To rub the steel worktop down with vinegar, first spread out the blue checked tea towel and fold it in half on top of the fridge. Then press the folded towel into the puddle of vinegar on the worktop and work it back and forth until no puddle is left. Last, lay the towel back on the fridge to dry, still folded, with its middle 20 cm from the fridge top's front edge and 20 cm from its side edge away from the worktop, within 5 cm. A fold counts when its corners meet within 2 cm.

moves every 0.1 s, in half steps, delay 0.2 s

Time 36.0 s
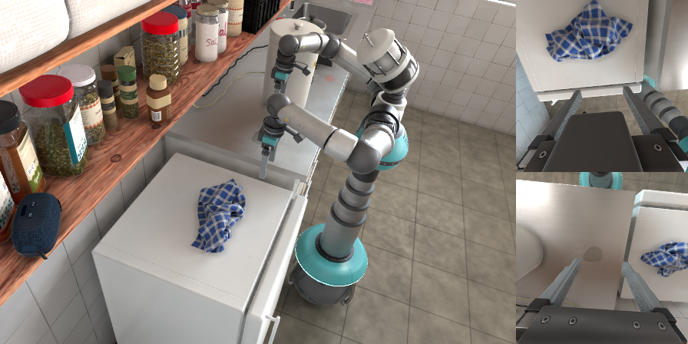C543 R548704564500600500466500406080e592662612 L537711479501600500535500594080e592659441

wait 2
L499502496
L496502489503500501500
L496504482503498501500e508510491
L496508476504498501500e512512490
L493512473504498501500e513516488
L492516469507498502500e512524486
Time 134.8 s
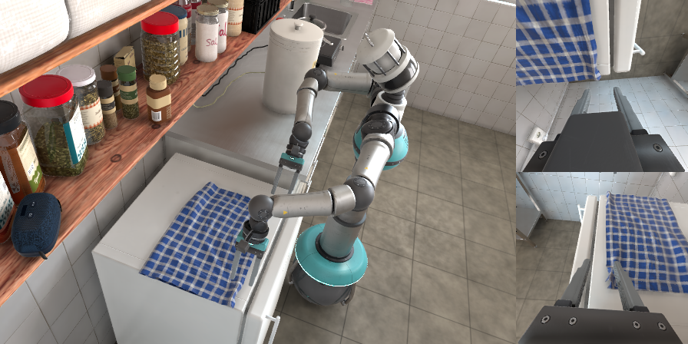C543 R553746484476570432406500534044e583687588 L523746399489594467594500467044e595685434

R510506497501500502500 L506510494507504517500
R511508494 L510516491510506524500
R513510494501500502500 L513518489514506529500
R515512495501502502500 L513520489515506533500
R515512495501502502500e500504494 L513520489515506535500
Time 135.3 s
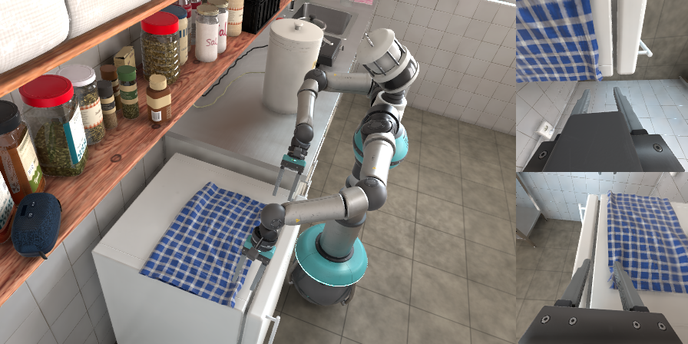C543 R555747483475569433406499534044e583688587 L525749397474593474592515464044e602682431

R515512495501500502500 L513520489515508535500
R515512495501500504500 L513520489515508533500
R515512495 L513520488515506533500
R515512495501502502500 L513520488515506533500
R515512495 L513520488514506531500
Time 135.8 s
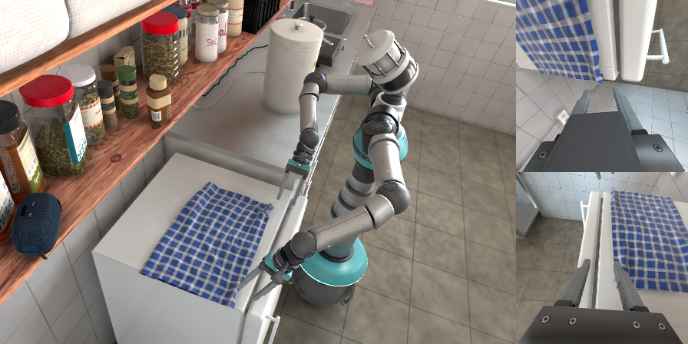C543 R559750481473569433406497535044e583690586 L528755394445583490580548464044e617681428

R513508494501500502500 L512518492512506525500
R510508497 L509514495509506520500e526566509
R506504498 L504508499506504513500
hold
hold
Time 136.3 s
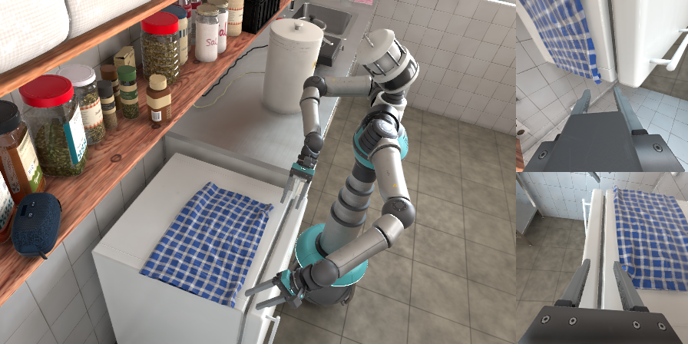C543 R563753480471569434407495535044e583693585 L531760392426568501564570467044e626696429

hold
hold
hold
R491504505502502499494
R481508512501502497488
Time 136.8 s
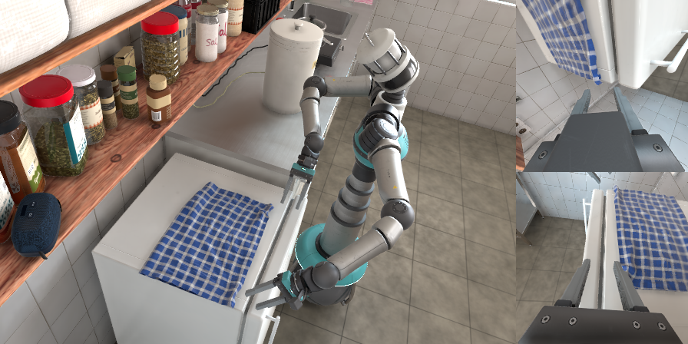C543 R563753480471569434407495535044e583693585 L531760392426567502563570467044e627698429

R467512523503500495500
R457516530504500492500
R453518532504502492500
R458520526503502495500
R469522516e499500498
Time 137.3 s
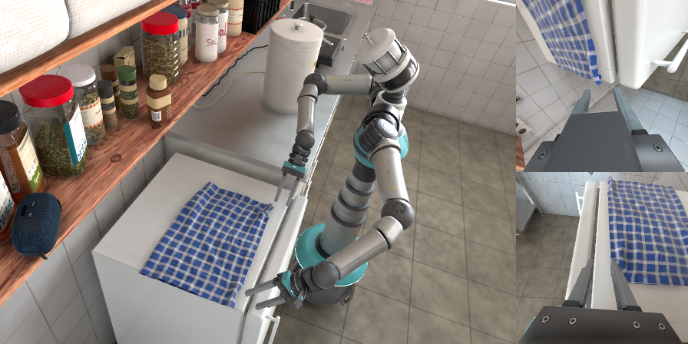C543 R555756485474572436407498536032e583691587 L531760392426567502563570467044e627698429

R483524505501500497497e499506492
R491526499e501512491
R494526496500500500500e503516489
R496522495
R497520497500500500485
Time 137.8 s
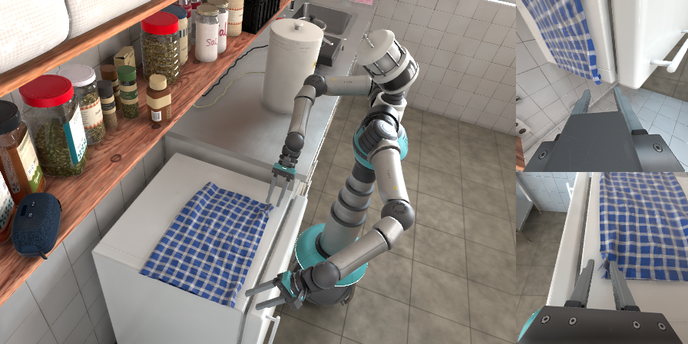C543 R549762488475573437407500537029e583692586 L531760392426567502563570467044e627699429

R497512499
R498504501500500500479 L500500500
R499500503
R497500505
R501500504
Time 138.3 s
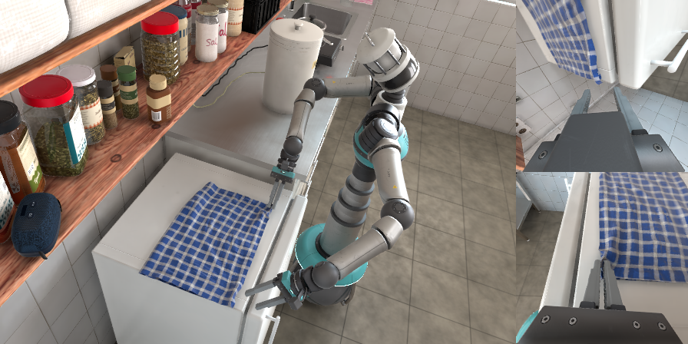C543 R548766488475573437407500537003e583695584 L531760392426567502563570467044e627698429

hold
R503500503
R504500505
R504504511
R505508517
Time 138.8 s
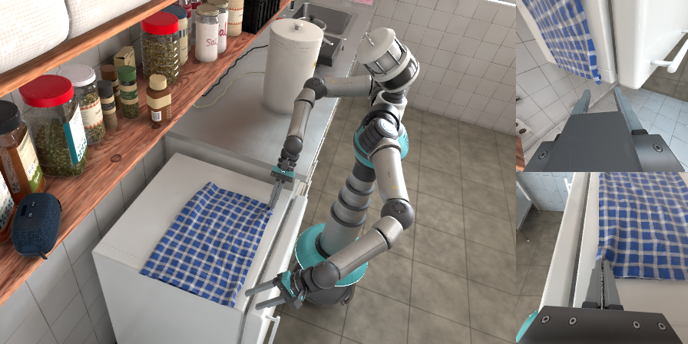C543 R548766489475573437407500537002e583695585 L531760392426567502563570467044e627698429

R506510519
R505508517
R505504509
hold
hold
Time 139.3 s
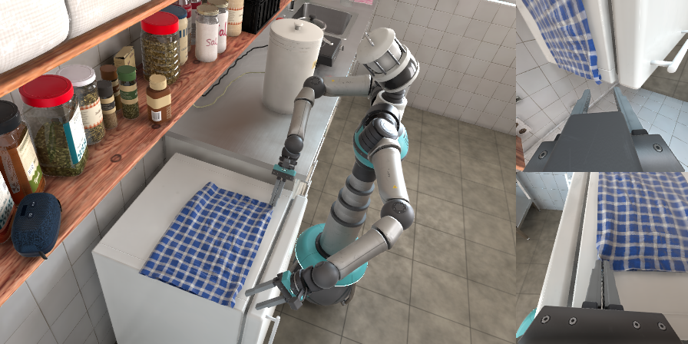C543 R550768493475573436407500537002e584696589 L531760392426567502563570467044e627698429

R502498499500500500514
R504498499500500500528
R502492499
R502486499500500500529
R502474499
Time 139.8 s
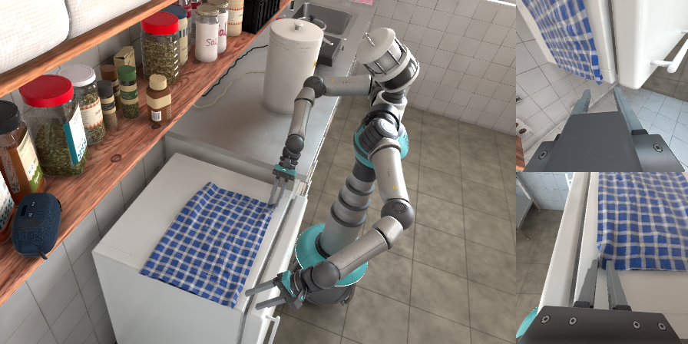C543 R550767493475573437407500537020e584696590 L531760392426567502563570467044e627698429

R504462499500500500523e497470503
R506450494e496462501
R508444491500500500509e497462503
R512444490e498464501
R513448489
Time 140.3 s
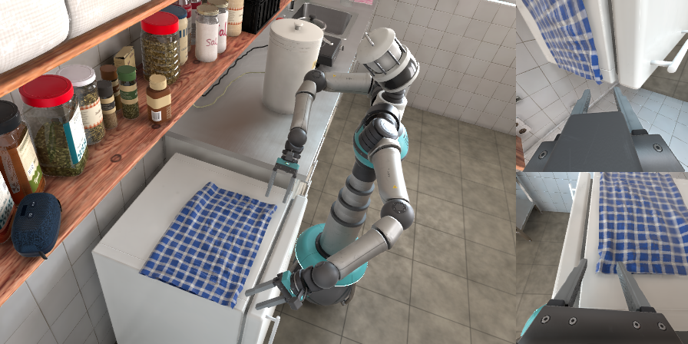C543 R551758492475573437407500537060e583690591 L531760392426567502563570467044e627698429

R509460489
R506474492
hold
R501496497
hold
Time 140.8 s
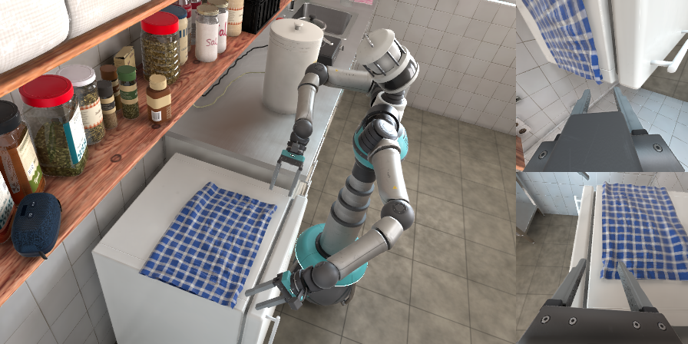C543 R554747489475573437407500537060e583682590 L531760392426567502563570467044e627698429

hold
R504502513498500501500
R507504529494500502503
R513508553489498506500
R519512574485498505503
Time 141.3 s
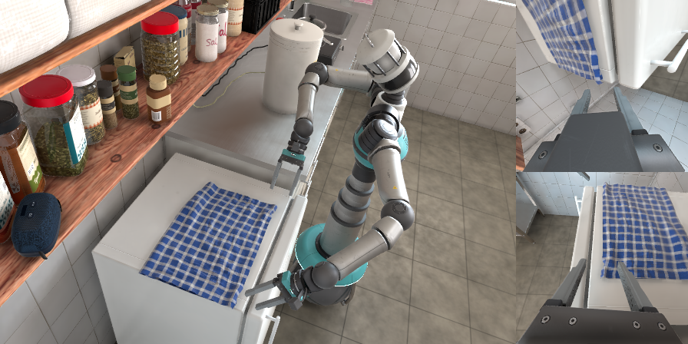C543 R555747491475572436407500537060e583682591 L531760392426567502563570467044e627698429

R524512587481498506500
R525512591481496506500
R523512579483496505500e547528594
R518510562487498504500
R508506533492498502500
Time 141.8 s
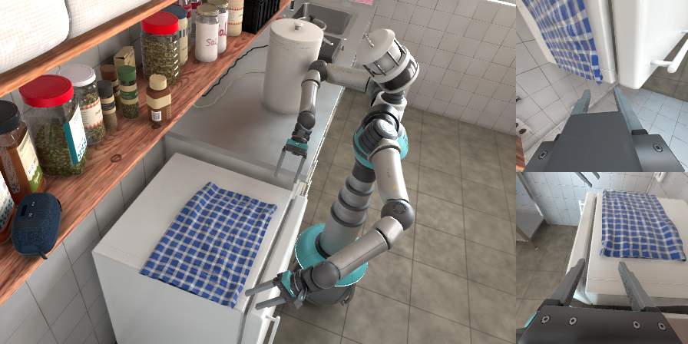C543 R560750512473560425406500535064e590692617 L531760392426567502563570467044e627698429

R504502511
hold
hold
R494506487504502499490
R489512472506502498479
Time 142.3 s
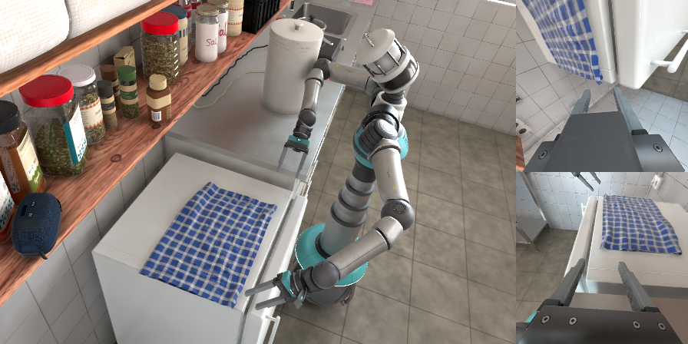C543 R562750518472556422406500533064e596695627 L531760392426567502563570467044e627698429

R485518454511504494500
R479522442515504493482e460496422
R476524432517504493500e458486408
R476526430517506495494e465488402
R477528436515506495500e474492405
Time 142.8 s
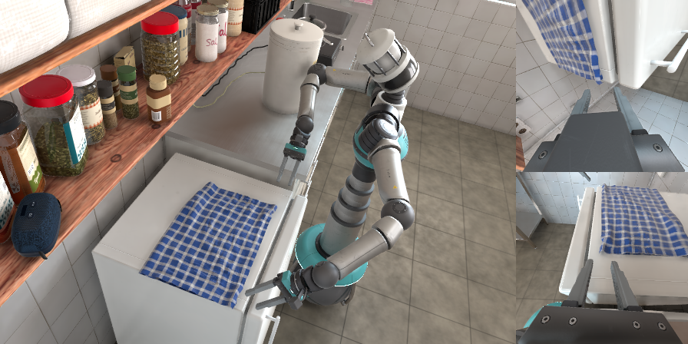C543 R559754509473563427407501536034e590695616 L531760392426567502563570467044e627698429

R479524442513504496500
R485524459509502495500
R490526474
R493526485
R494524489
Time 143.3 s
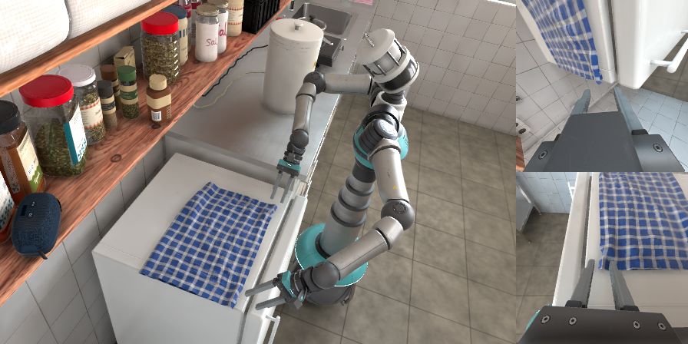C543 R553762492474573437408502539028e583693592 L531760392426567502563570467044e627698429

R497522490
R496518493501502502485
R496510495
R497502497500500500476
R499500498
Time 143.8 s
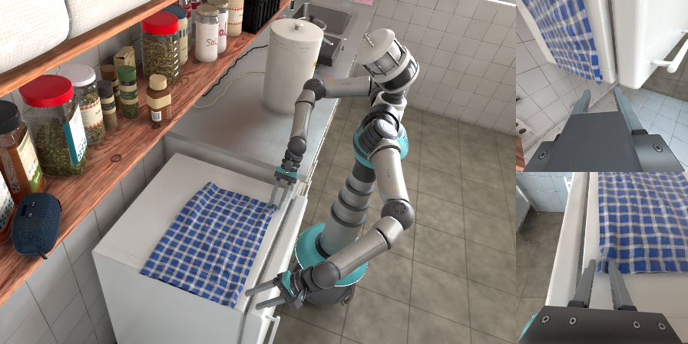C543 R551768490473573437408501540020e584698588 L531760392426567502563570467044e627698429

R499502498
R499500498
R499500498
R499500496
R499498496
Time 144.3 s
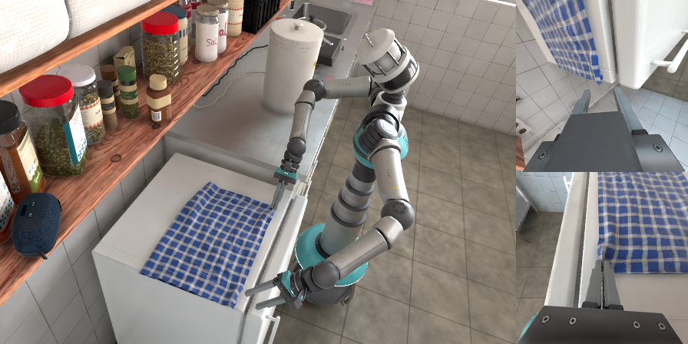C543 R551768489474573437408501540002e584698587 L531760392426567502563570467044e627698429

R498486492
R494474489
R496470489
R500470487e497476490
R501482491
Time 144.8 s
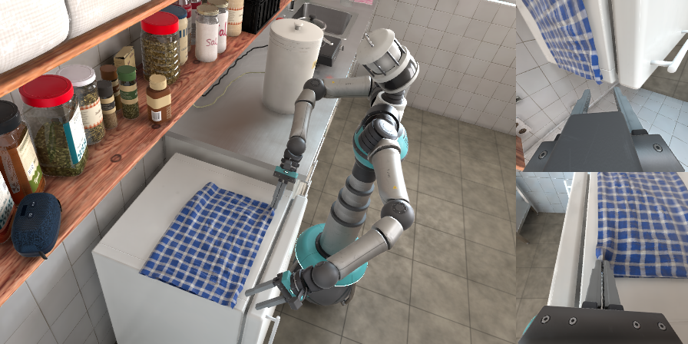C543 R550764487474573437408501540002e583696586 L531760392426567502563570467044e627698429

hold
hold
hold
hold
R499510509
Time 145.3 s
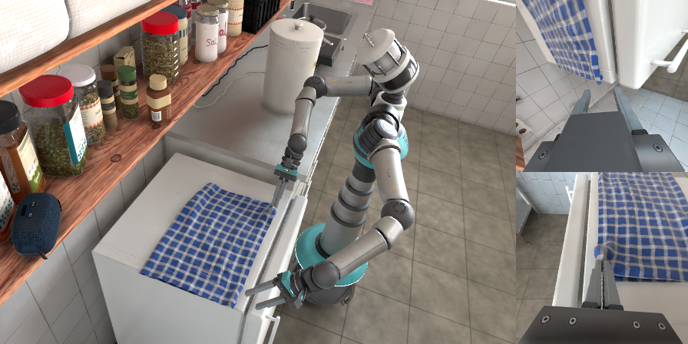C543 R550761486474573437408501540002e583693584 L531760392426567502563570467044e627698429

R495522518
R488522521
R482518516
R483514512
R488510508500500500514
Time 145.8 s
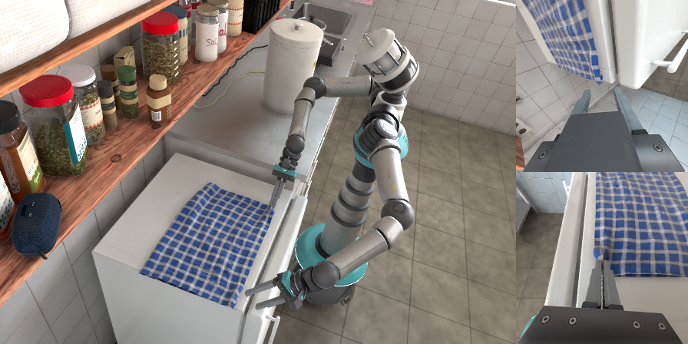C543 R548765489474573437408501540002e583695586 L531760392426567502563570467044e627698429

R491504505
R497498503500500500526
R498490501
R501482502500500500540
R506470506
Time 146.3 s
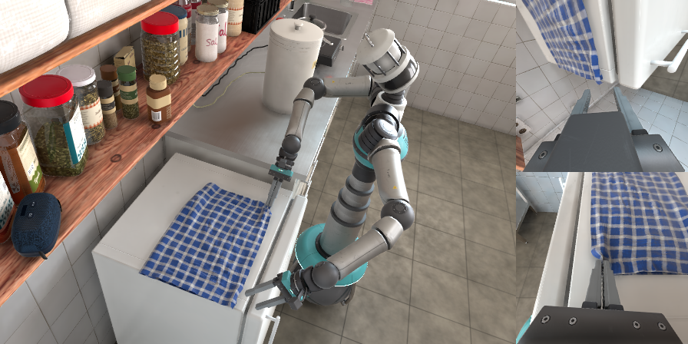C543 R546766491474573437408501540007e583696587 L531760392426567502563570467044e627698429

R511460513500500500534
R517456528497498503500
R524458543491498505524
R531464564485496505500
R540472578481494506508e530508612
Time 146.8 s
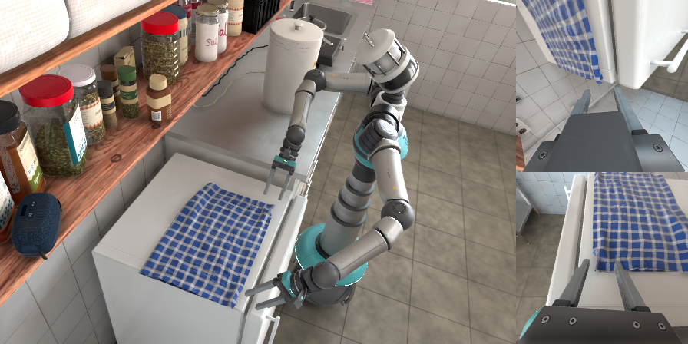C543 R549757495473571435408501539052e583690593 L531760392426567502563570467044e627698429

R543480581480494509500
R540486573482494508500
R528494556487494504500
R518500536492496502500
R510502518
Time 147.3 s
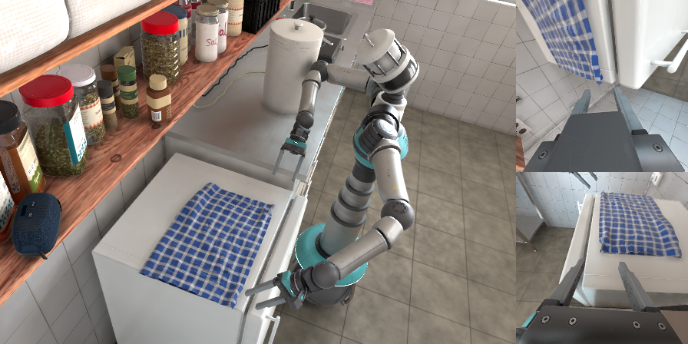C543 R559750515472558423406500535064e593694621 L531760392426567502563570467044e627698429

hold
hold
hold
hold
R493504483500500500497
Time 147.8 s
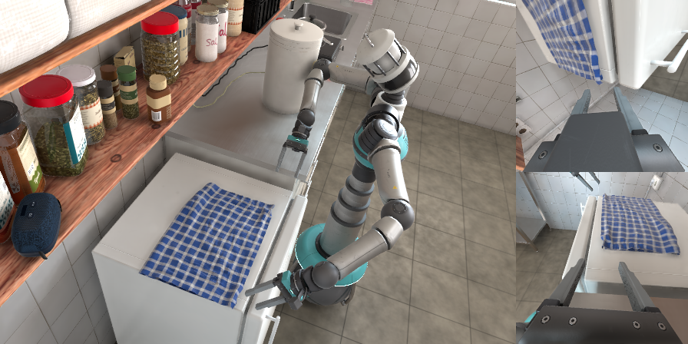C543 R561751519472556422406500534064e596695627 L531760392426567502563570467044e627698429

R484510463499502503495
R474518439e477538447
R468524420497502503500e470538426
R463526409497502505500
R462526407497502505496
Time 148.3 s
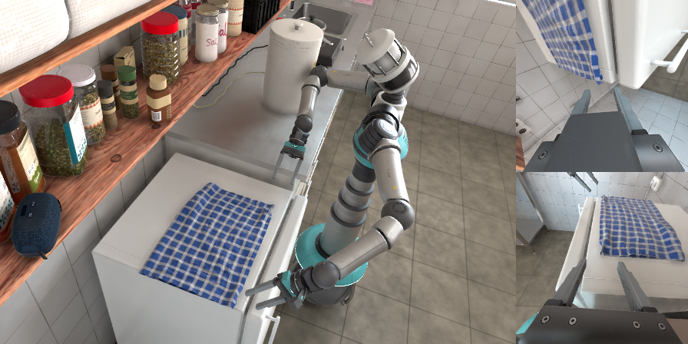C543 R557753509471555422406499534059e593700620 L531760392426567502563570467044e627698429

R460524408497502505500
R460526408497504503500
R464530413497504503500
R470534426497502505500e500516410
R478538450
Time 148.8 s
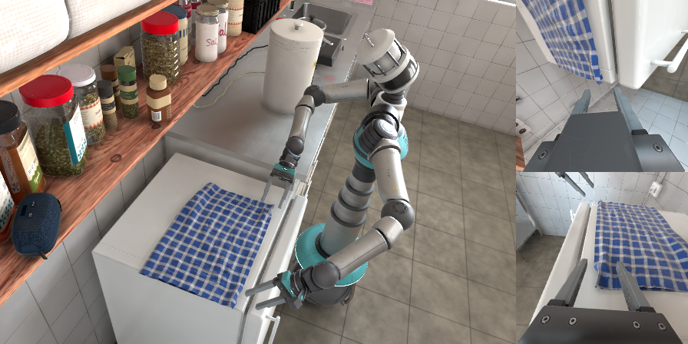C543 R546760484468552421407497536055e587709595 L531760392426567502563570467044e627698429

R488538475
R495530491
R497518497
R497512499
hold
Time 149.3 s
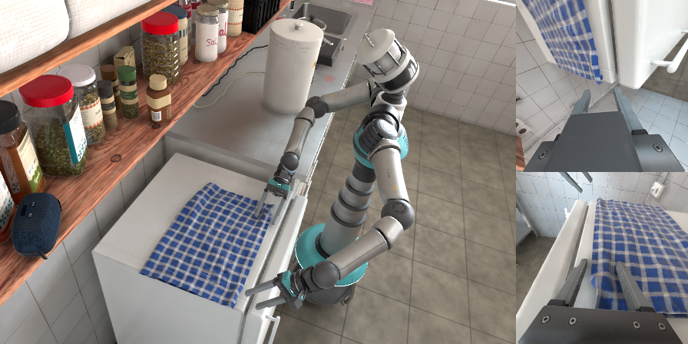C543 R542768475466550420407496536055e588712579 L531760392426567502563570467044e627698429

hold
hold
R497512499503502501483
R496512499503502501467
R490512501
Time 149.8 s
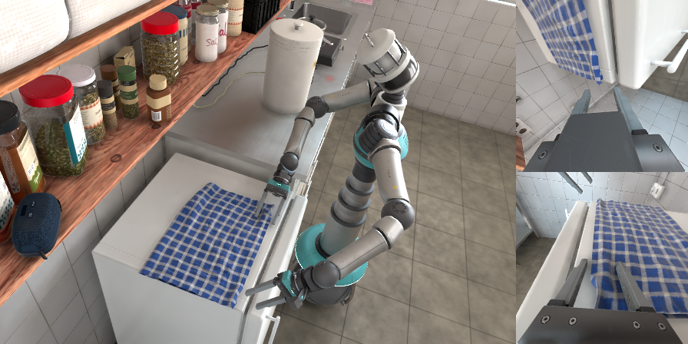C543 R542768474467549420407496536055e588712579 L531760392426567502563570467044e627698429

R490512503502502499490
R495512504502500499490
R499512504504500499490
R497512505503502497490
R499512503503500497490
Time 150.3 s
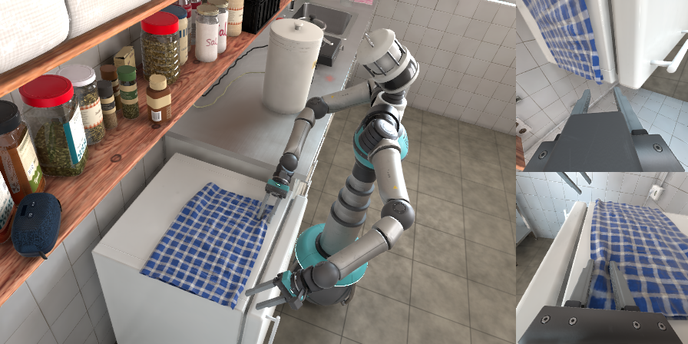C543 R541768474466548420407495537025e588713579 L531760392426567502563570467044e627698429

R499512503503500497490
R497512505503500497490
R501510504503500497494
R499508503504500499494
R499492503502500499494
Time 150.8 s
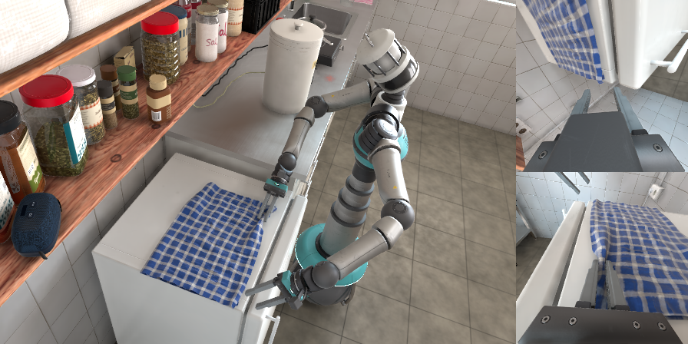C543 R540768475466549420407495537011e588711578 L531760392426567502563570467044e627698429

R494472502501500497495
R490446501
R489434499
R494454500
hold
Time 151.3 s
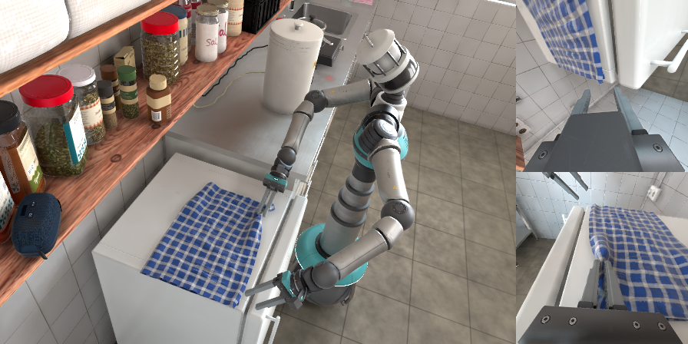C543 R538761475466550420407496537009e586705579 L531760392426567502563570467044e627698429

hold
hold
hold
hold
R499492496
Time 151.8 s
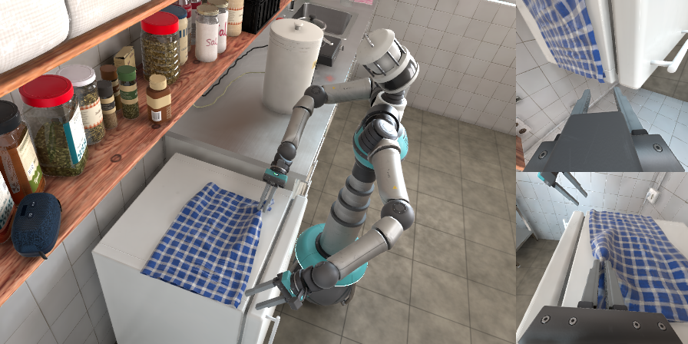C543 R538757475467550420407496537009e584700579 L531760392426567502563570467044e627698429

R500484494
R503476489
R505476488
R506494492
R507516496
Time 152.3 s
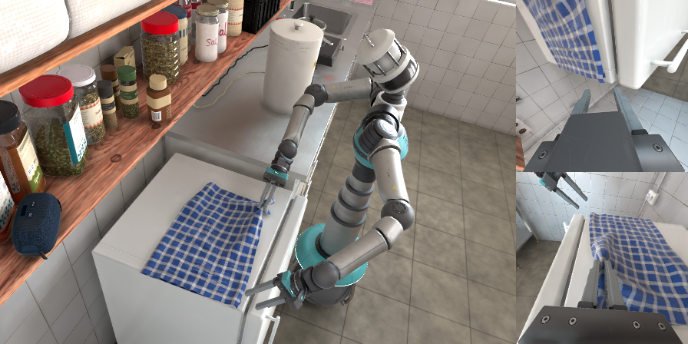C543 R538753473466550420407496537009e584698579 L531760392426567502563570467044e627698429

R506530500
R506538504
R503538503
R499534503
R496528499
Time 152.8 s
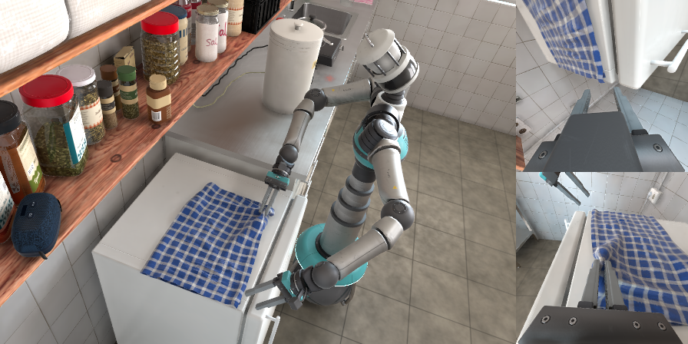C543 R540759473467550420407496537009e585703578 L531760392426567502563570467044e627698429

R492524501
R492522501
R492522501
R492520501e508512491
R492514501e507520496
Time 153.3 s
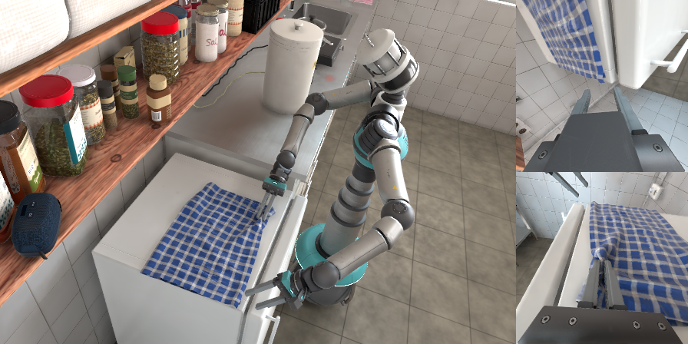C543 R538766473467550420407496537009e586706575 L531760392426567502563570467044e627698429

R496510501e506516498
Re502506499
hold
hold
R506504498502500499510e503512503
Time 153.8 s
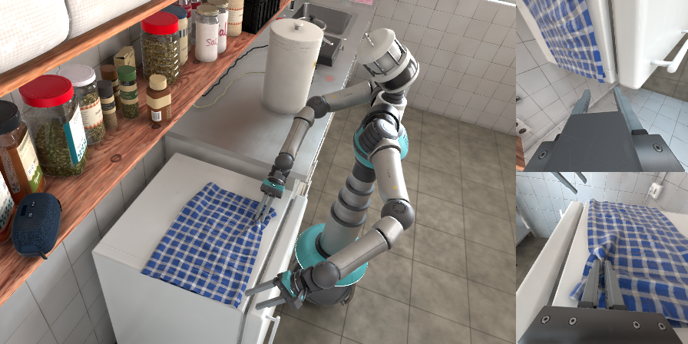C543 R537768473466549420407496537009e587708574 L531760392426567502563570467044e627698429

R511504496502500499523
R515502495
R515496495500500500537
R511478494
R508458499500500500533
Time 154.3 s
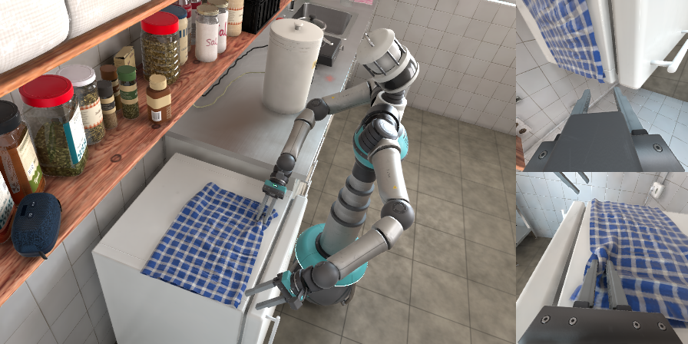C543 R539768472466550420407496537020e588712575 L531760392426567502563570467044e627698429

R513446515
R520444538500500500521
R528452560
R533460578500500500500e505498595
R537472591e514498603
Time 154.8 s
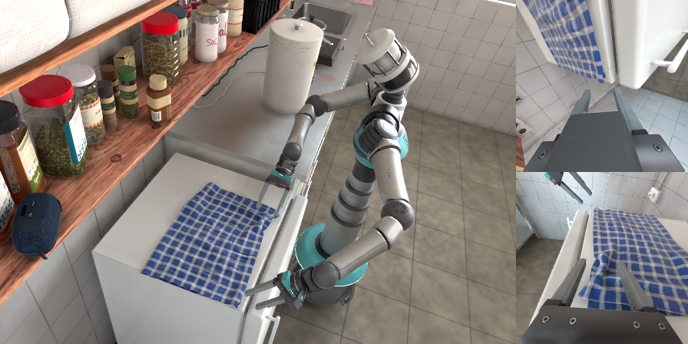C543 R543756477466550420407496537064e589714585 L531760392426567502563570467044e627698429

R540484599e523494604
R541492602e534494605
R541496600e541492600
R536498592e541486588
R529500579e536478574
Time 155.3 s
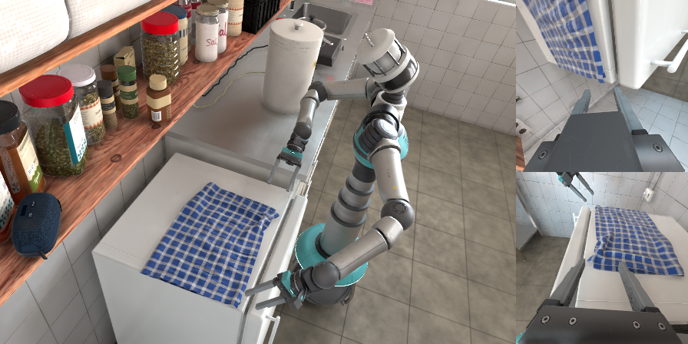C543 R554751503466550420407496537064e594714612 L531760392426567502563570467044e627698429

R517502545
R507502515
hold
hold
L502498508501496497500
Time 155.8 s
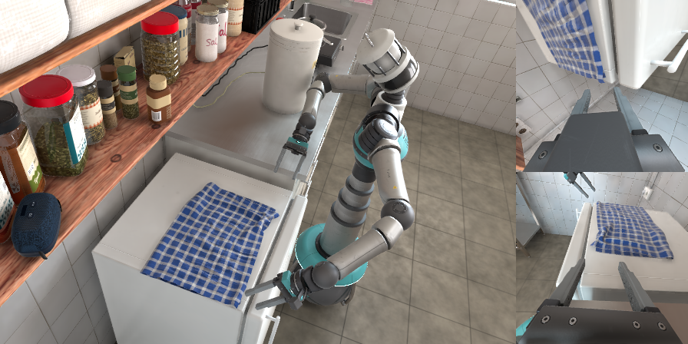C543 R559750516466550420407496537064e602711628 L531760392426567502563570467044e627698429

L504498518505490496500
L508496533508484493500
L513496548512478490500
Re500500500 L514494558515474489500e510424497
L514494565517472488500e496418501
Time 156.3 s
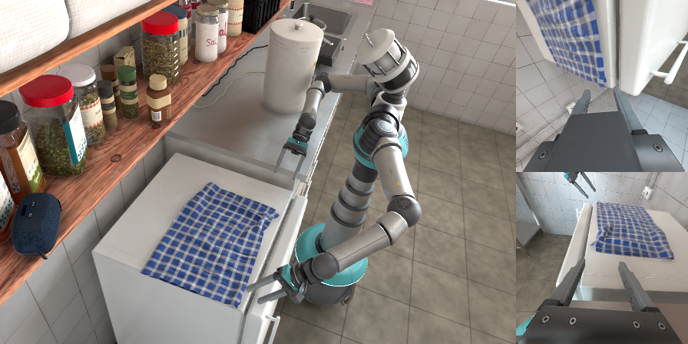C543 R559750516466550420407496537064e602711627 L533759397429570498569569476044e629693428

L516496562517472488500e485420505
L515498560517472488500e483434507
L515498560517472486500e492456507
L516496562517472486500e499478504
L516494562517470488500
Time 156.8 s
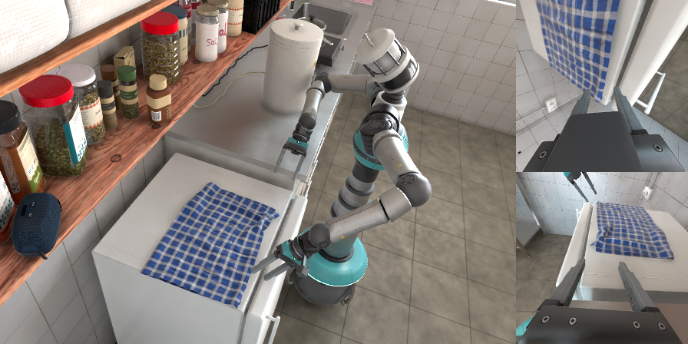C543 R559751516466550420407496537064e602711627 L537758414439579492579562504044e628673429

L518496563517468486500
L518494563519468486500
L516494564519468486500
L517496566519468486500
L518496568519468486500
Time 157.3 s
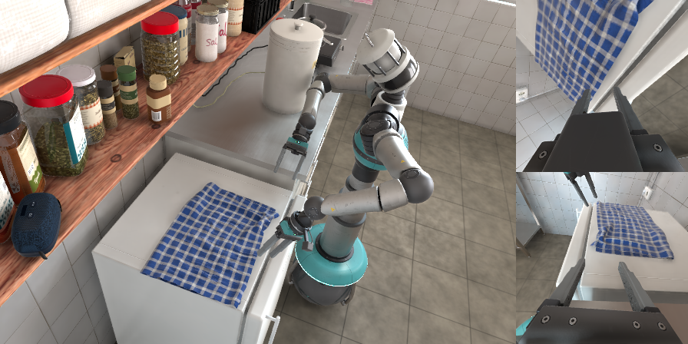C543 R559750516466550420407496537064e602711627 L542756431452587490580548536044e629670430

L518496568519470486500e484514497
L517494566517470486500
L517494566517470486500
L515496567519468486500
L515496567519468486500
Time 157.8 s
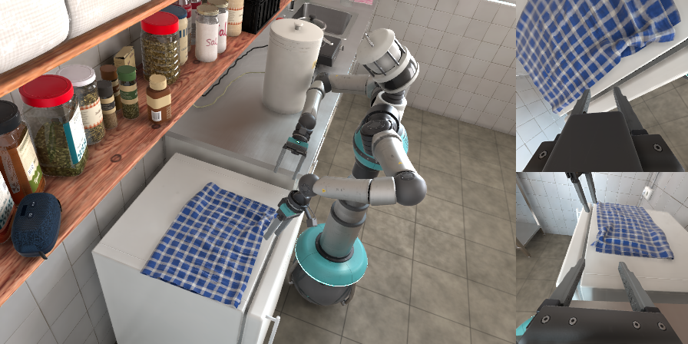C543 R559750516466550420407496537064e602711627 L547755449467594492571530564044e625672429

L518494568519470486500
L519496565517470486500
L517496566517470486500
L514502563517474488500
L511512555514478491500
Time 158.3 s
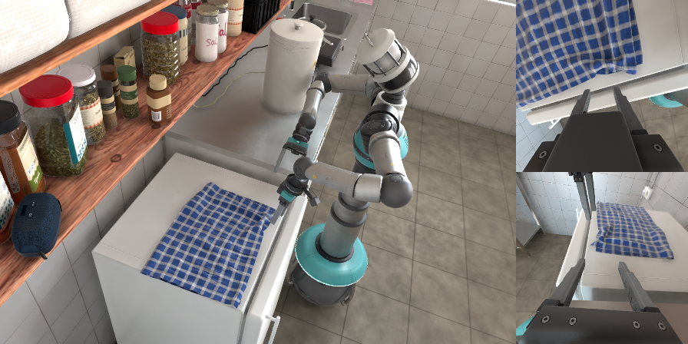C543 R559750516466550420407496537064e602711627 L552753467481598499551510585044e617675429

L507524548508486493500
L503536541505494496500
L500540532
R500500500 L501534523500498500500
L499524515
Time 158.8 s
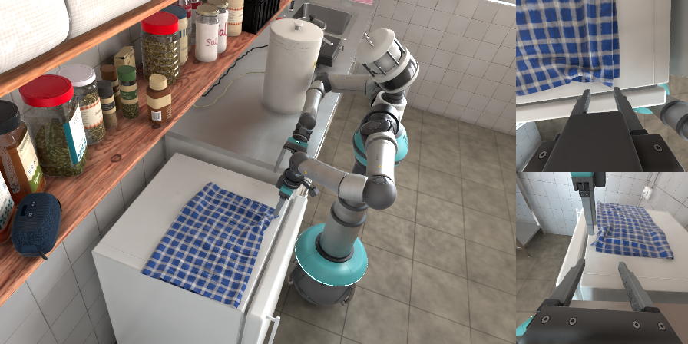C543 R559750516466550420407496537064e602711627 L554759480488599506539499592044e608679430

hold
L500502500
hold
hold
L500512500500498500500
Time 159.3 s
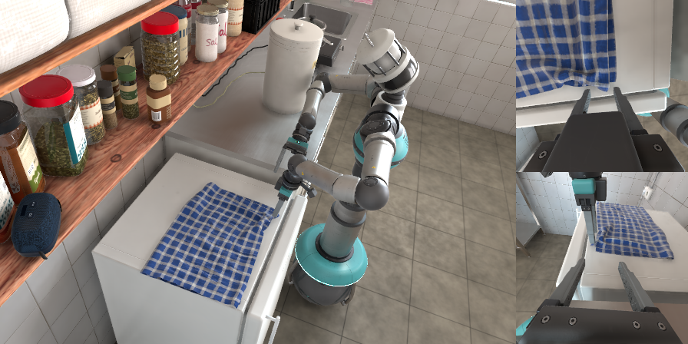C543 R559750516466550420407496537064e602711627 L554763483487599506538500592044e603682431

L503526501500496500500
L503532503500496500500
L503532501500496500500
L502526499
L500516500
